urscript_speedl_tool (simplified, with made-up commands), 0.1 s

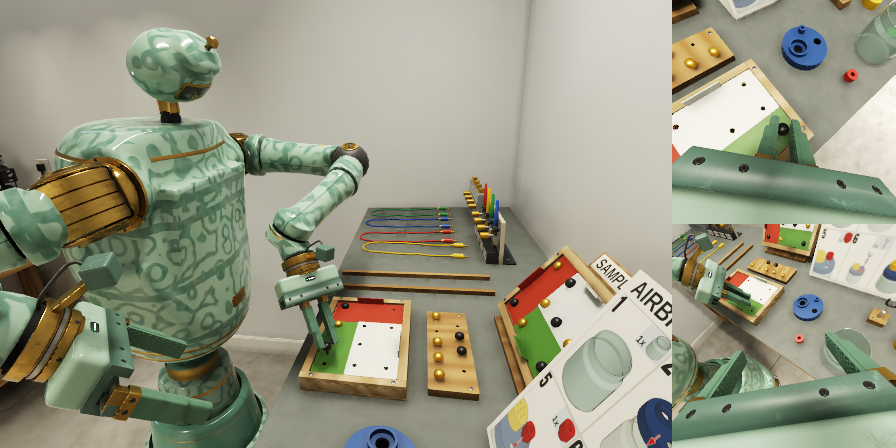R -185 276 335, 63 67 40, 53 1 -85, 110. L -44 397 556, 28 80 -53, -89 0 -46, 16. Base. Camera 474, -2 32 95, 100 7 0

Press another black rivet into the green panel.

right: speedl(in_tool([0.000, 0.000, 0.000, 0.00, 0.00, 0.00]), a=5)
right: rq_move(0)
left: speedl(in_tool([-0.010, 0.013, 0.005, 0.00, 0.00, 0.00]), a=5)
left: rq_move(255)
set_base([0.000, 0.000, 0.00])
